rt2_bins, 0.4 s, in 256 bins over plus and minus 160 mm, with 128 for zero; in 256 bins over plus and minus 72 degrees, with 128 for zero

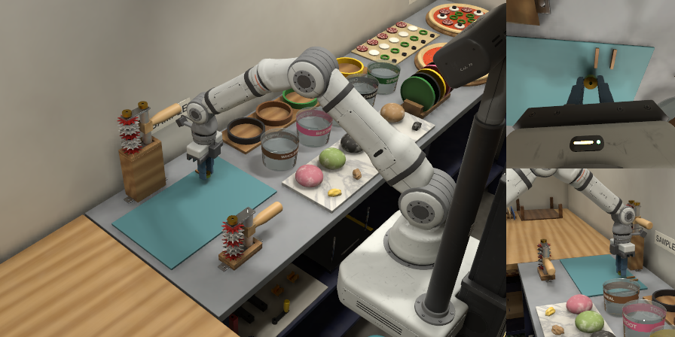R 673 146 40, 0 1 -100, 16 -99 -1, 23. Base. Camera -379 1094 1190, 53 -58 -63, -74 -68 0

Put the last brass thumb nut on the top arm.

0 91 143 155 128 129 154 219 128 128 128
